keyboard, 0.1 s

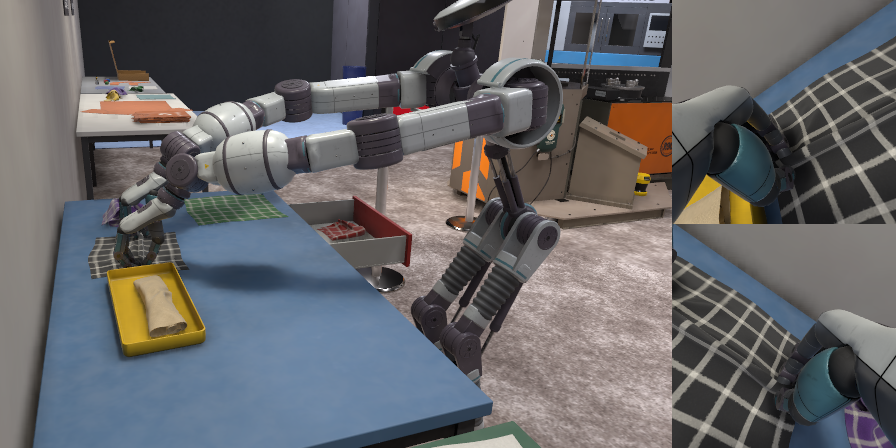R -517 563 1495, -1 100 1, -93 -1 -36, 0, tips 21 51 151, 28 68 154, 5 64 152. L -447 565 1289, 0 100 -1, 93 0 37, 4, tips 23 -50 150, 29 -73 152, 6 -77 153. Base. Camera 1433, 1 33 94, 100 -4 0

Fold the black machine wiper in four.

L> x4 index 0 1 0 middle 0 1 0
